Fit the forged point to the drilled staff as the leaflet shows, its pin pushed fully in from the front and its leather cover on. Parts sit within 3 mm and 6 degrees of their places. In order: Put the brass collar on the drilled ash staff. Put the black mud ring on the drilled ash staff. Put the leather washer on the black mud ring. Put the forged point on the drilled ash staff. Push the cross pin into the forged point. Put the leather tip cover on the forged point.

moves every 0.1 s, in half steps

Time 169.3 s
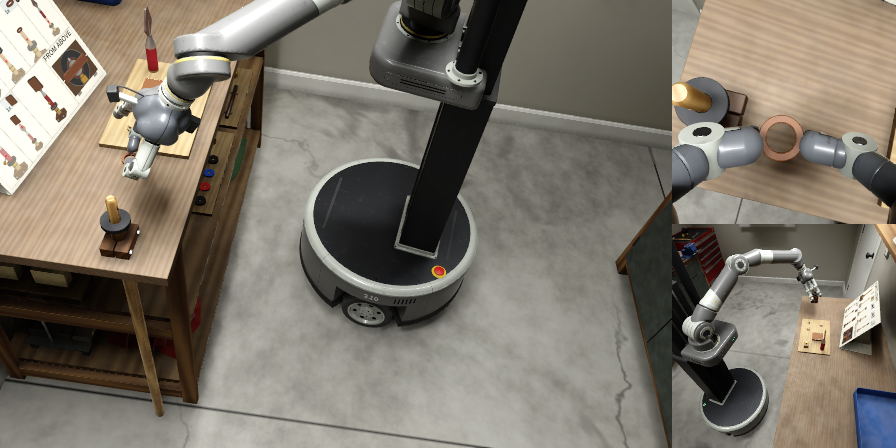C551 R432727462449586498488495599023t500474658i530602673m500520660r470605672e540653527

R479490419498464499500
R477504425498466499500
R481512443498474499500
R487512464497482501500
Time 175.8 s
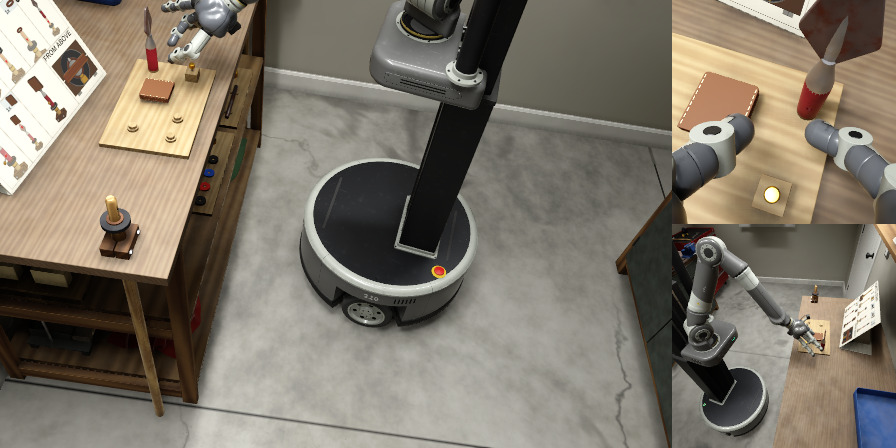C551 R435742569428568487481498598035t500467675i530617663m500525677r470614666e546618569

R475510549i500507493m500506501
R487504525r500505496
Rr500505496
Ri500505496
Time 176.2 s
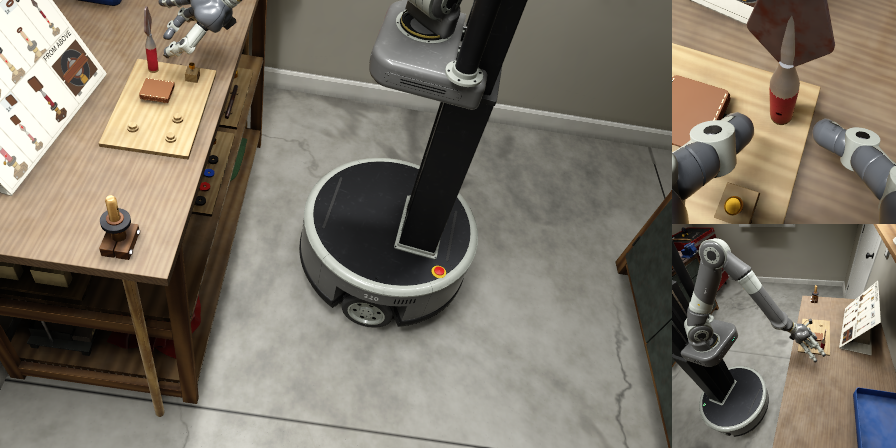C551 R431743576428568488482499598042t500466676i530620661m500531678r470622660e542619572

Ri500505496r500503497
hold
R494500500500496500500r500503497
R487504500500490500500r500504496
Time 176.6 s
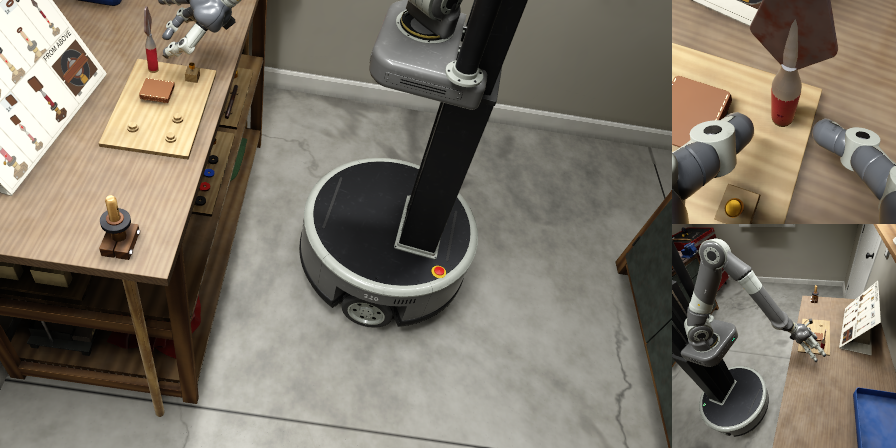C551 R430743576428568486480498598042t500466676i530625657m500531678r470621660e542619573

R478506503500484500500
R472508503500480500500
R470506501500486500500
R474508495500494500500r500503497
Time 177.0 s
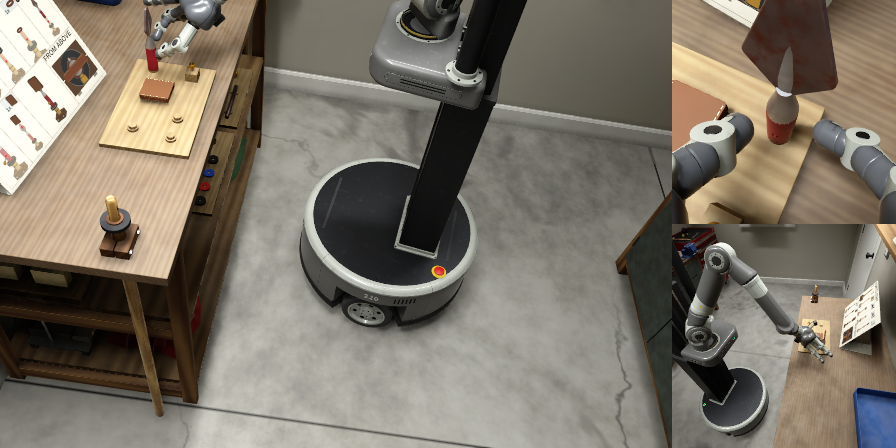C551 R424745576430568479469498595042t500466676i530625657m500531678r470622660e535621578

R478506490
R480506491
R486504497
Rr500503497
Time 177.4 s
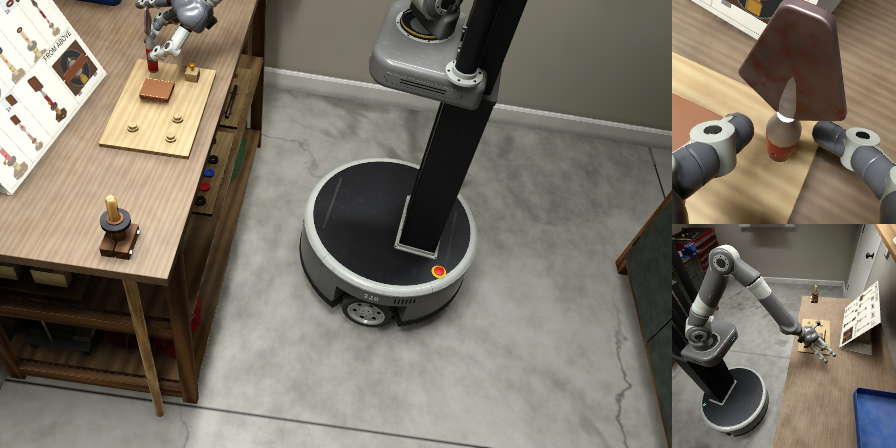C551 R421746574430568478469498595042t500466676i530625657m500531678r470621660e532623577

R500498500500500500500
Rt500502500m500499500r500504496
R500500500t500510500m500491500
Rt500512500m500489500
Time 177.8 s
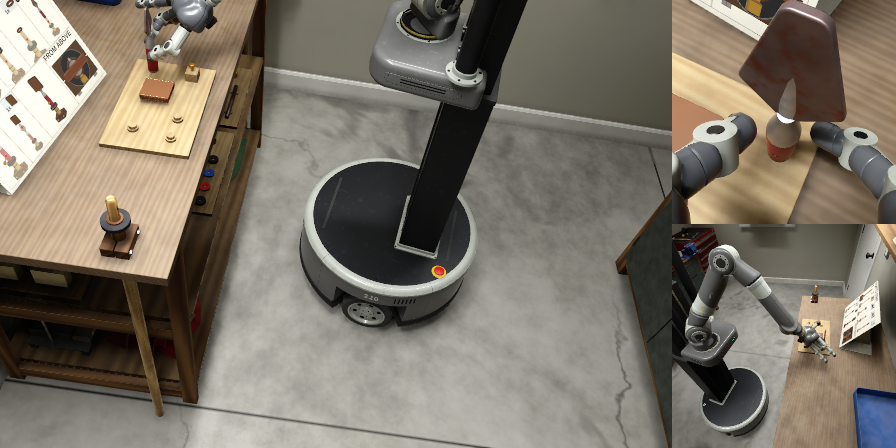C551 R421746574430568478469498595034t500470676i530625657m500527678r470620661e532623577

Rt500512500m500489500
Rt500502500m500498500
Rt500505498i500498502m500493497r500503497
Rt500509496i500494505m500484494r500499501
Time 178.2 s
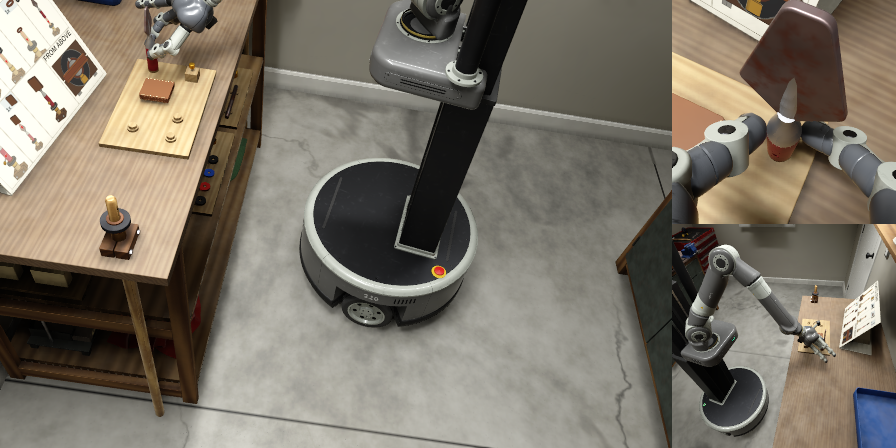C551 R421746574430568478469498595022t500476676i530624658m500522677r470619662e532623577

Rt500514494i500492506m500479491r500495504
Rt500513495i500492506m500480492r500493505
Rt500514495i500492506m500480492r500493505
Ri500492505r500493505
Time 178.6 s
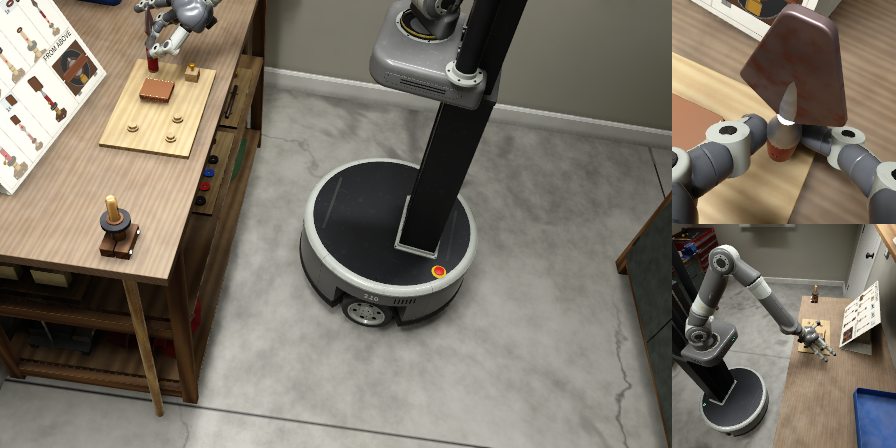C551 R421746574430568478469498595020t500477675i530614665m500520677r470612667e532623577

Ri500492505r500492505
Ri500492505r500493505
Ri500492505
R502486501i500492505r500496502
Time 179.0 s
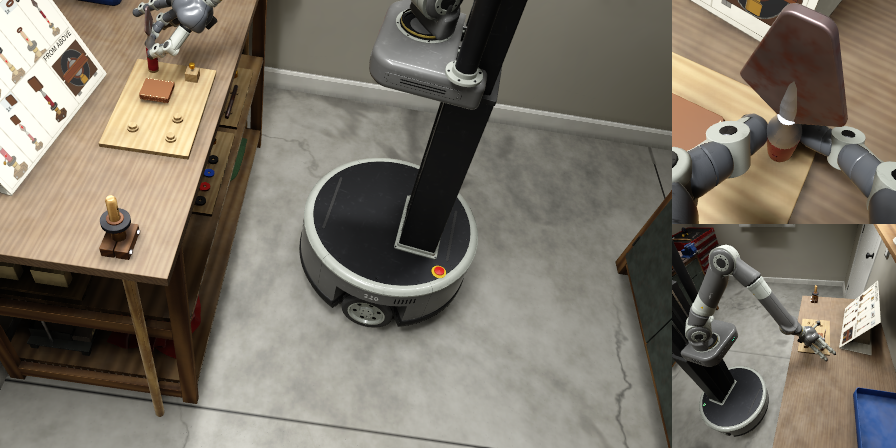C551 R421746574430568478469498595020t500477675i530604671m500520677r470605672e532623577

R502470501i500492504r500502499
R500450500i500492504e530476518
R500434500i500494503r500500499e540470526
R512444477i500496502r500501499
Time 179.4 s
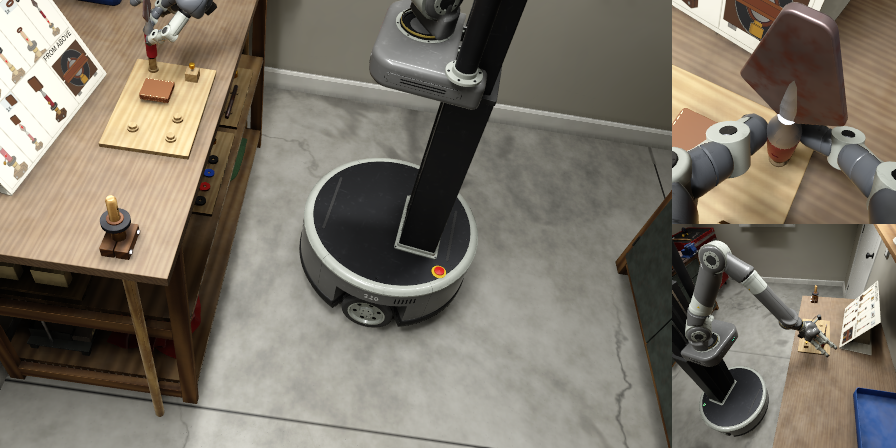C551 R421734574430568479469498595020t500477675i530596676m500520677r470604673e538618581

R529466444
R539490416
R538504405
R534508404
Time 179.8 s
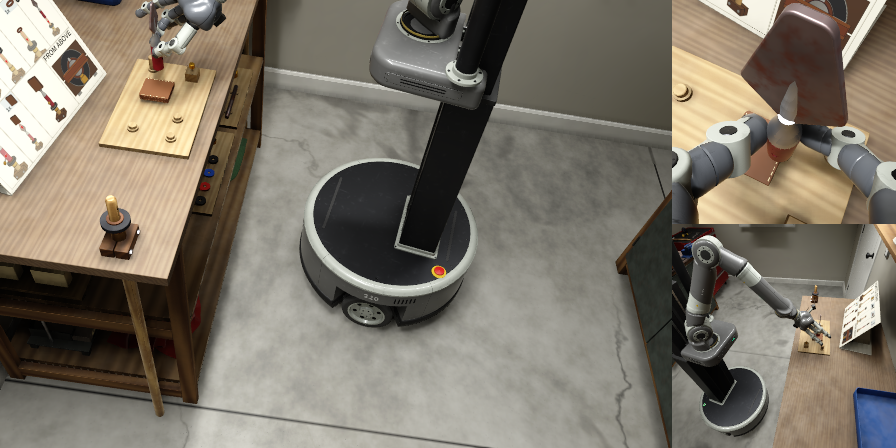C551 R428732558430568478469498595020t500477675i530595676m500520677r470603673e546615577

R533508401e530510430
R529504400
R524498396
R519494399500502500500
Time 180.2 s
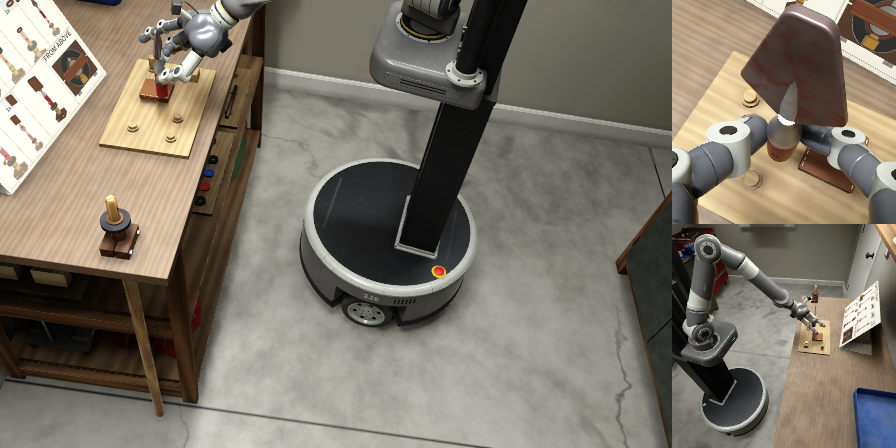C551 R434733533430568479469498595020t500477675i530595676m500520677r470603673e552618563

R517492400
R513486399
R511482398
R507480399
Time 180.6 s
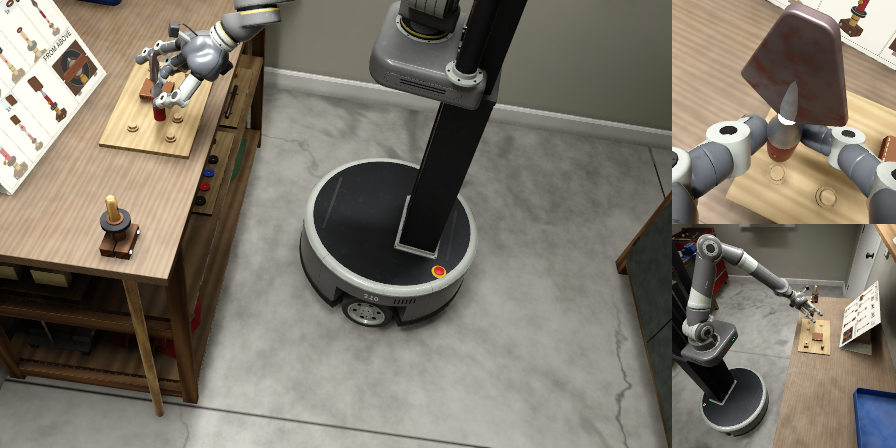C551 R437730511430569479470498595020t500477675i530595676m500520677r470603673e558621552

R505478398
R500474401499500502500
R497470402e500522468
R493468401
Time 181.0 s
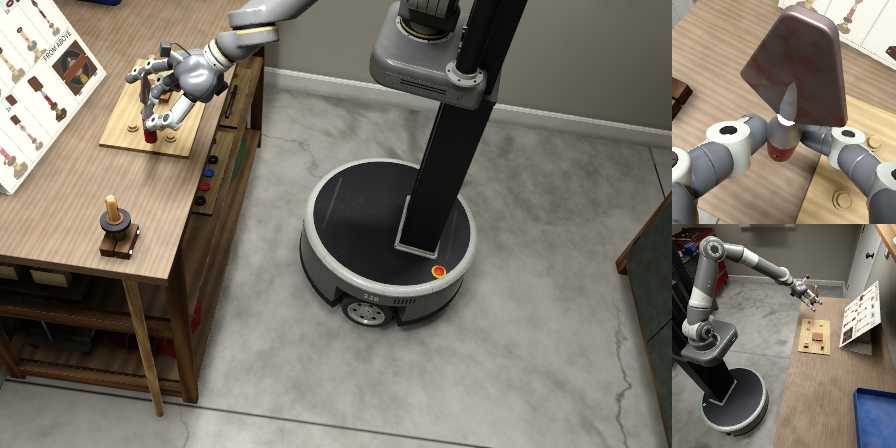C551 R436725488430568479470498595020t500477675i530595676m500520677r470603673e560626544

R490466404
R488466403
R488466403
R484468404
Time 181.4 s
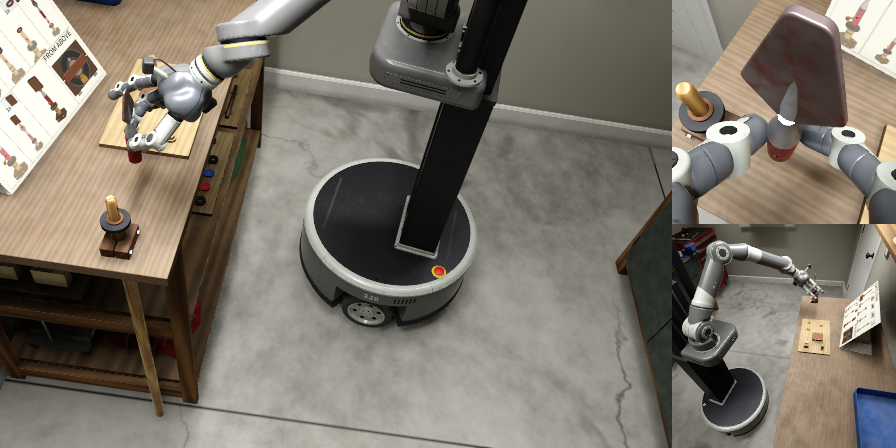C551 R433717467430568479470498595020t500477675i530595676m500520677r470603673e556632537

R482470403
R484474404499500502500
R483478408
R487486426
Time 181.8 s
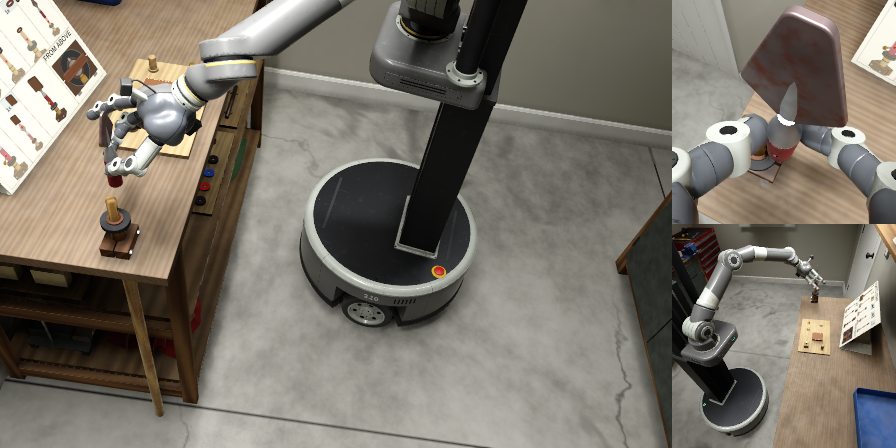C551 R429713446430568480470497595020t500477675i530595676m500520677r470603673e549645528

R489492450
R496494475
R499496491
hold
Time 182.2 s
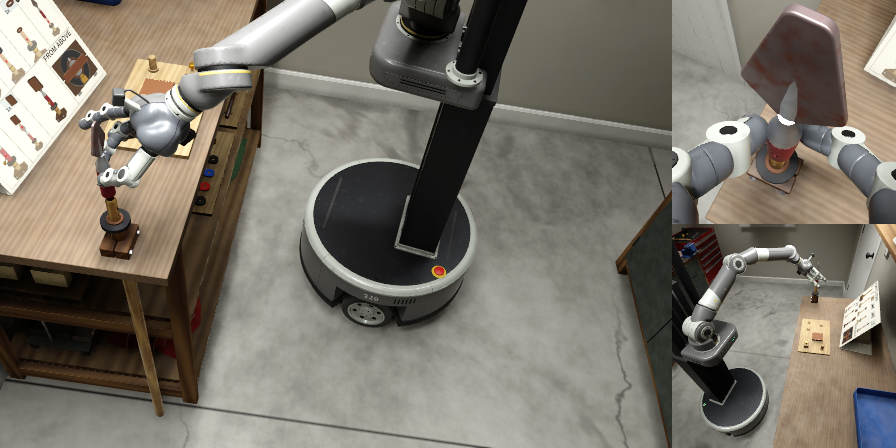C551 R428712441429568480470497595020t500477675i530595676m500520677r470603673e546652525

hold
hold
hold
R502504501501496498500
R502512501501492498500
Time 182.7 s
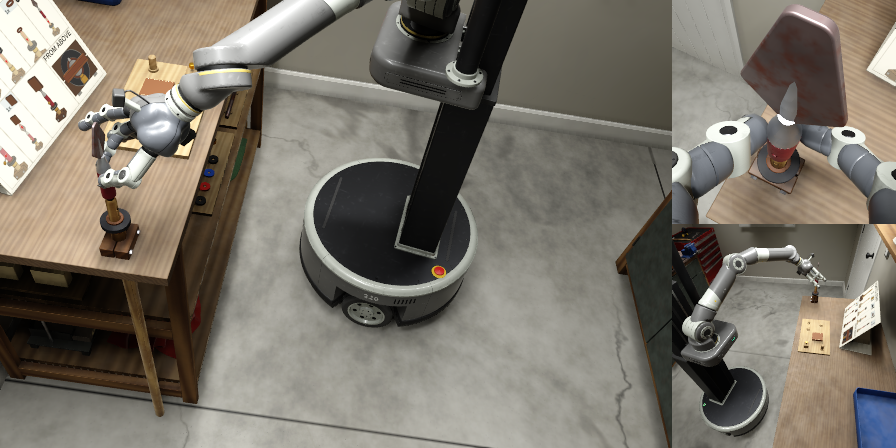C551 R428713441430568478468498595020t500477675i530595676m500520677r470603673e546651525

R501518503501494498500
R501524503
R499534502
R499542502
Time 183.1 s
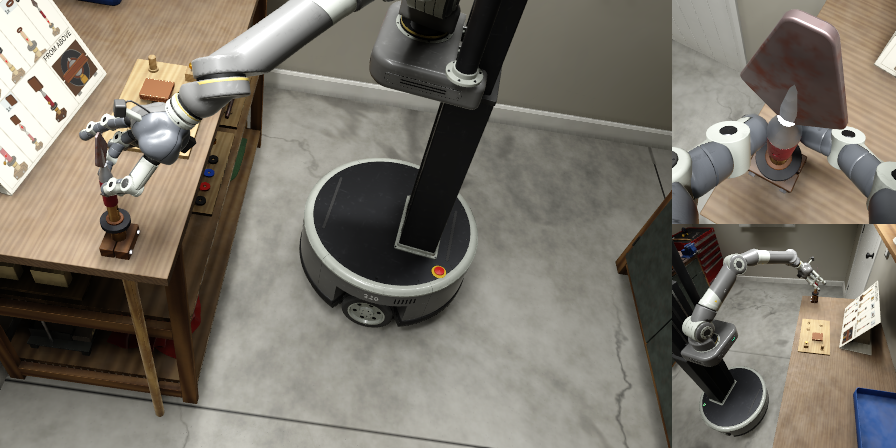C551 R428720441431569477466498594020t500477675i530595676m500520677r470603673e545652525

R502548501
R503546499
R502536501
R499522502
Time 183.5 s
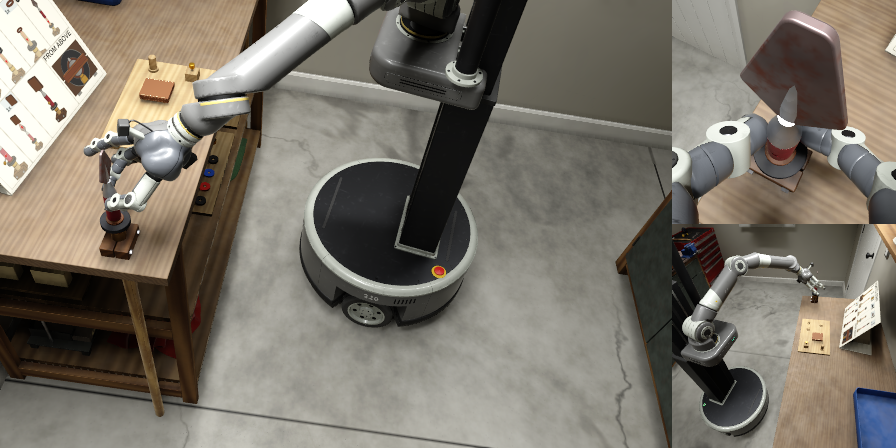C551 R428729441431569477466498594020t500477675i530595676m500520677r470603673e545655523

R500508500
hold
hold
R501498503
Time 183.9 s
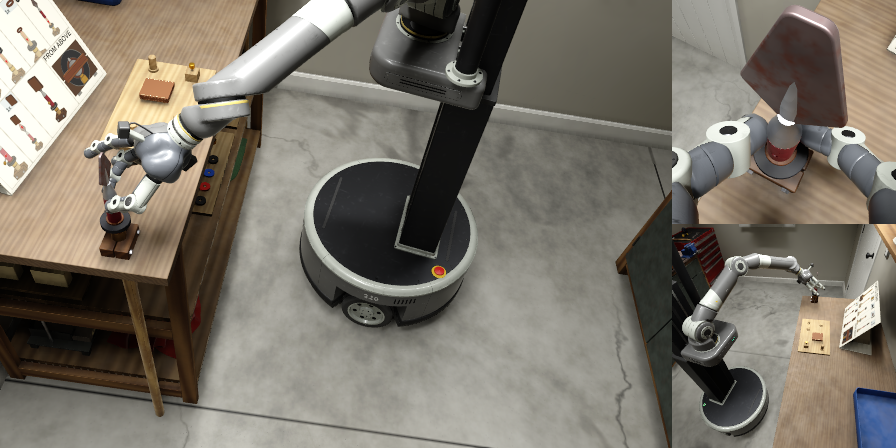C551 R428730441431569477466498594020t500477675i530595676m500520677r470603673e545656523

hold
Rt500510497m500485495r500504498
Rt500503499m500495499r500501499
Rt500499500m500501500r500499500
